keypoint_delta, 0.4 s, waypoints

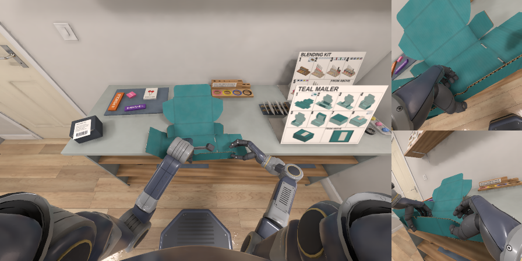R 176 550 306, -89 43 12, -6 -37 93, 25, tips 15 27 124, 21 67 125, 4 68 125, -13 71 121, -27 73 109. L -27 588 308, 6 99 -8, 5 -8 -100, 62, tips 15 -8 124, 21 -86 125, 4 -84 124, -12 -77 122, -27 -79 109. Base. Head 0 52. Camera 608, 0 79 62, 100 0 0

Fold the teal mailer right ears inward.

R465496544500502493499497506t500496501i500503500m500501500r500500500l500500500 L500512500499495494500501485t500499500i500503500m500504501r500500500l500500500 B500500500 E500500
